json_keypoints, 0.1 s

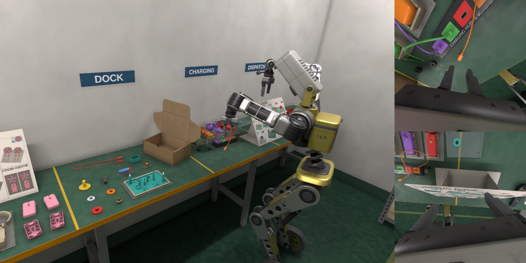R 381 -342 1111, 0 0 -100, 0 -100 0, 110. L 468 35 884, -4 19 -98, -98 -21 0, 29. Base. Camera -134 1325 1507, 50 -77 -40, -83 -56 5
{"right": {"points": [381.1, -341.9, 1230.8, 381.2, -276.9, 1110.8, 381.2, -406.9, 1110.8]}, "left": {"points": [473.3, 12.6, 1001.4, 444.5, 30.0, 883.6, 492.3, 40.3, 883.6]}, "base": [0.0, 0.0, 0.000]}

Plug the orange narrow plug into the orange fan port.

{"right": {"points": [381.1, -341.9, 1230.8, 381.1, -276.8, 1110.8, 381.1, -406.8, 1110.7]}, "left": {"points": [471.5, 5.6, 974.1, 443.5, 38.0, 859.4, 492.1, 43.6, 859.5]}}
